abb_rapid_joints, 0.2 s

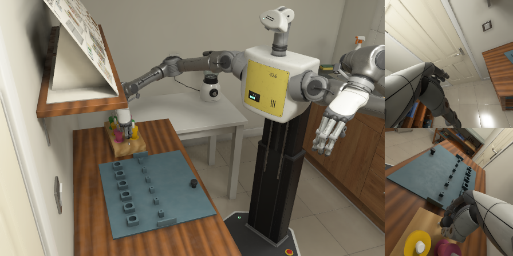R joints 12 74 -17 96 92 -70 -51, 504 -556 986, -12 -21 -97, 48 85 -24, 26, tips 15 29 134, 26 71 136, 6 71 135, -11 46 60. L joints 29 93 12 117 91 -93 36, 510 483 1426, 0 0 -100, -100 0 0, 104, tips 9 10 133, 25 -112 135, 7 -113 135, -11 -113 131. Torso joints 880. Base. Camera 1328 794 1901, -60 -63 -49, -73 68 2
T_ROB_R: MoveAbsJ [11.5,73.8,-17.2,95.8,91.7,-70.4,-50.6], vmax, fine, tool0;
T_ROB_R: g_MoveTo 26.0;
T_ROB_R: Set_thumb [15.0,28.9,133.9];
T_ROB_R: Set_index [26.1,70.8,135.7];
T_ROB_R: Set_middle [6.2,71.5,135.1];
T_ROB_R: Set_ring [-10.9,46.2,59.9];
T_ROB_L: MoveAbsJ [29.0,92.8,12.4,117.4,91.1,-93.2,35.7], vmax, fine, tool0;
T_ROB_L: g_MoveTo 103.7;
T_ROB_L: Set_thumb [8.8,9.9,133.1];
T_ROB_L: Set_index [24.9,-112.5,134.8];
T_ROB_L: Set_middle [6.5,-112.6,135.3];
T_ROB_L: Set_ring [-11.4,-113.3,131.3];
Set_torso [880.1];
Set_base [0.0,0.0,0.0];

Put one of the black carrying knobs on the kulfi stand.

T_ROB_R: MoveAbsJ [11.5,73.2,-17.2,94.9,92.2,-70.4,-51.7], vmax, fine, tool0;
T_ROB_R: g_MoveTo 11.4;
T_ROB_R: Set_thumb [15.5,47.9,128.9];
T_ROB_R: Set_index [24.5,60.1,132.8];
T_ROB_R: Set_middle [6.1,63.4,132.1];
T_ROB_R: Set_ring [-10.9,46.1,60.2];
T_ROB_L: MoveAbsJ [29.1,92.9,12.3,117.4,91.1,-93.2,35.7], vmax, fine, tool0;
Set_base [-0.1,0.0,0.0];
